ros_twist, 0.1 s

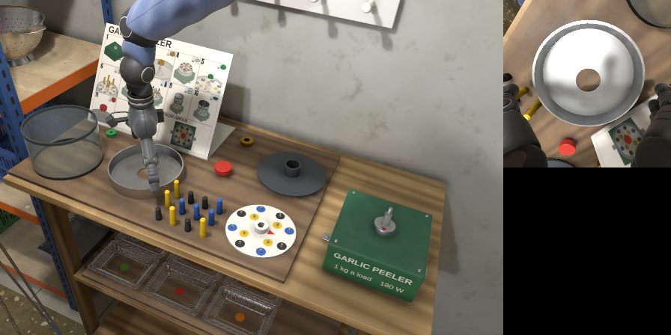R 552 76 56, 0 0 -100, 42 91 0, 152, tips 0 -119 157, 15 118 160, -15 118 160. Camera 114 -702 752, 57 53 -63, 72 -69 7

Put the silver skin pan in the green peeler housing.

twist: {linear: {x: -0.011, y: 0.001, z: -0.001}, angular: {x: 0.00, y: 0.00, z: 0.00}}
gripper: {position: 0.152}
thumb: {thumb_x: 0.000, thumb_y: 0.000, thumb_z: 0.000}
index: {index_x: 0.000, index_y: 0.000, index_z: 0.000}
middle: {middle_x: 0.000, middle_y: 0.000, middle_z: 0.000}
